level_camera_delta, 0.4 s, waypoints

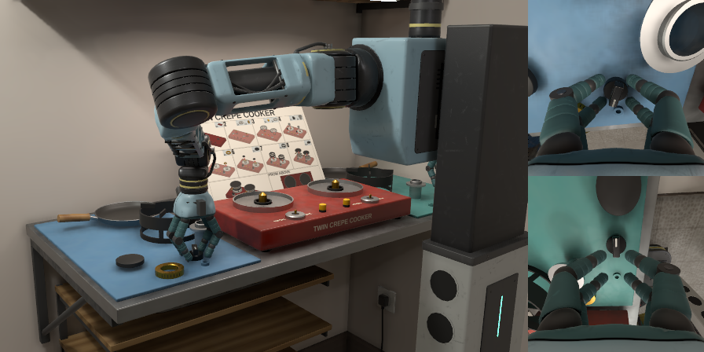R 535 395 1600, 0 100 0, 58 0 -82, 23, tips 19 -20 131, 19 20 131, -19 20 131, -19 -20 131. L -146 439 1147, 0 100 0, 88 0 47, 27, tips 19 21 131, 19 -22 131, -19 -21 131, -19 22 131. Base. Camera 464, 0 23 97, 100 -1 0

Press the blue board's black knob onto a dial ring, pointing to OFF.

R500500500500500500501t500500500i500499500m500500500r500501500 L500502500500500500488t500494501i500507501m500506500r500494501 B500500500
